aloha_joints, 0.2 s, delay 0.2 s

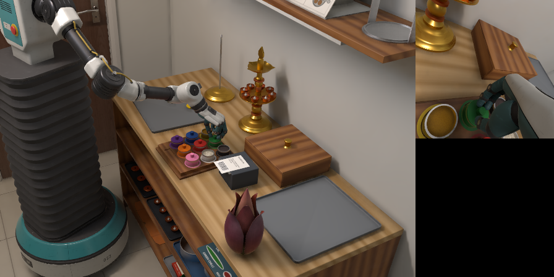R joints -12 55 75 24 -46 63, 334 -679 863, 0 0 -100, 55 -84 0, 16, tips 14 30 124, 24 59 125, 6 62 125, -10 42 56, -22 41 51. Torso joints 447. Base. Camera -891 -1726 1924, 62 55 -56, 67 -74 2
[-0.213, 0.966, 1.302, 0.422, -0.807, 1.094, 0.16, 0.014, 0.030, 0.124, 0.024, 0.059, 0.125, 0.006, 0.062, 0.125, -0.010, 0.042, 0.056, -0.022, 0.041, 0.051, 0.447, 0.000, 0.000, 0.000]

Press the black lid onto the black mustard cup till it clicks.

[-0.229, 0.987, 1.513, 0.406, -0.930, 1.103, 0.30, 0.015, 0.025, 0.124, 0.024, 0.068, 0.125, 0.006, 0.069, 0.125, -0.010, 0.040, 0.062, -0.022, 0.039, 0.058, 0.447, 0.000, 0.000, 0.000]
